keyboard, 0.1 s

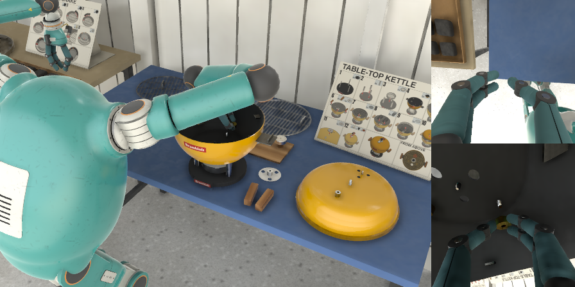R 45 839 1331, 47 85 24, -19 -17 97, 16, tips 0 -19 145, 12 14 146, -12 14 146. L -566 736 1561, 1 100 0, 87 -1 -49, 14, tips 0 16 145, 12 -15 146, -12 -15 146. Base. Camera 987, 0 57 82, 100 1 0

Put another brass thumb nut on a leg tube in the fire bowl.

R> a1 x15
